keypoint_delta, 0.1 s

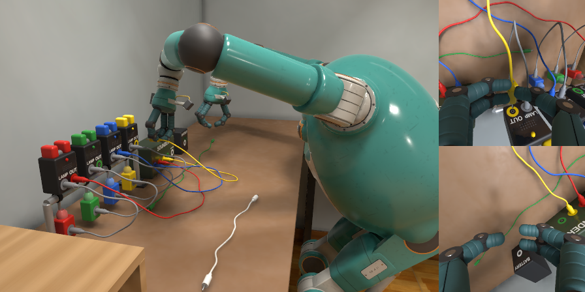R -27 283 1180, -16 99 6, -84 -10 -54, 19, tips 0 -19 129, 12 18 130, -12 17 131. L -173 263 919, -19 94 -29, -30 -34 -89, 3, tips 0 11 129, 12 -9 129, -12 -9 131. Base. Camera 414, 0 29 96, 100 0 0

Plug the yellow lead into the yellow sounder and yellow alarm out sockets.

R518487509513497506516502519t500499500i500500500m500501500 L494508498501502505498499497t500486490i500511493m500515491
